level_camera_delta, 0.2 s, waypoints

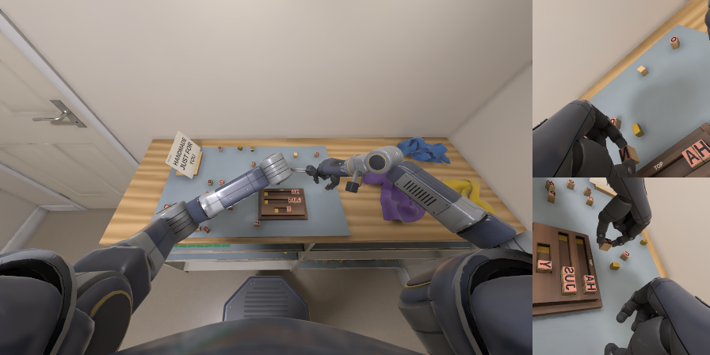R 212 560 367, 1 100 0, -77 1 63, 16, tips 15 25 124, 16 68 125, 7 43 74, -10 41 66, -22 40 59. L 44 567 397, 0 100 1, -4 1 -100, 6, tips 15 -32 124, 15 -62 125, 7 -44 64, -9 -41 57, -21 -41 52. Base. Head 0 54. Camera 663, 0 82 58, 100 0 0

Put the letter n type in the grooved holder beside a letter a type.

R521496500500475501501t500500500i500500500m500500500r500500500l500500500 L539510473499495500494t500491498i501509498m500499499r499499499l500500500 B500500500 E500500
